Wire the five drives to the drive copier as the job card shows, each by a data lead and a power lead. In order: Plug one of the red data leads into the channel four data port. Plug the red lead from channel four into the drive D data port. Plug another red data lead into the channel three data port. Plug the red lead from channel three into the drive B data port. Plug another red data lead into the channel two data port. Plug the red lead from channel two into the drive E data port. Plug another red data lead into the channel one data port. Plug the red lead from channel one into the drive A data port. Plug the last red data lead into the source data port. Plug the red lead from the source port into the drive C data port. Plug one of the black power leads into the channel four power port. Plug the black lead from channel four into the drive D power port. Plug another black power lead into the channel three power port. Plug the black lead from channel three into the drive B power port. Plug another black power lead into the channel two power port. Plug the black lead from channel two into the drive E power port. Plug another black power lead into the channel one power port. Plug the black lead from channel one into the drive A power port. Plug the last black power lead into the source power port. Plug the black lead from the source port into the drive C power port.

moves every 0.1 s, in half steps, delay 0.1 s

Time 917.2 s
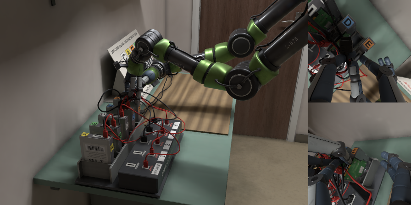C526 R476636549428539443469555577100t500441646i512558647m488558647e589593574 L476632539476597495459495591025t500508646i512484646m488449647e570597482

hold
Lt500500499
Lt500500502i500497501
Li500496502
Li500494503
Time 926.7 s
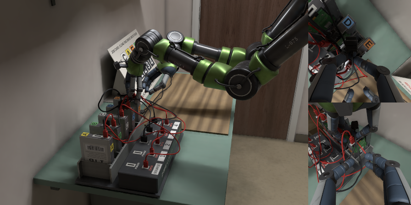C526 R496632549436564458446500584023t500479646i512520646m488520646e606606568 L476633539476597494459495591012t500495638i512484647m488449647e570597482

hold
Li500493500
hold
Li500494501
Li500496502
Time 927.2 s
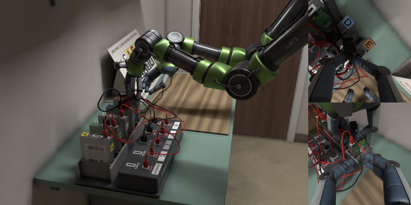C526 R496632549436564458446500584023t500479646i512520646m488520646e606606568 L476633539476597494459495591014t500496638i512482645m488449647e570597482

Li500498503
R501500499t500504500i500496500m500496500 Li500499504
R501504501501498499500t500505500i500495500m500495500 Li500500504
R500508503 Li500500503
R500512503503496497500t500504498i500497499m500497499 Li500500501
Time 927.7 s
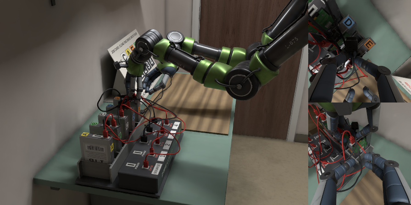C526 R496632549436564458446500584018t500482646i512517647m488517647e606606568 L477632538476597494459495591013t500496638i512484648m488449647e570597482

R500514503503496497500t500513495i500491497m500491497 Li500499498
R500514503504496496500t500503499i500498499m500498499 Li500499496
R500514503504496496500t500507497i500494498m500494498 Li500497496
R500512503504496496500t500493503i500504502m500503502 Li500497496
R500512503503496497500 Li500497499
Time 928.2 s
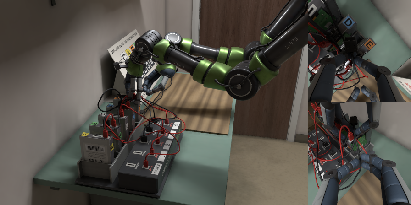C526 R496635550438567458444500583003t500491643i512511645m488511645e604605569 L476633538476597494459496591013t500496638i512484645m488449647e570597482

R503512503503496497500i500504502 Li500499502
R501512501503496497500 Li500501503
R500510500 Li500501503
R497508497 Li500501503
R496508496 Li500501503
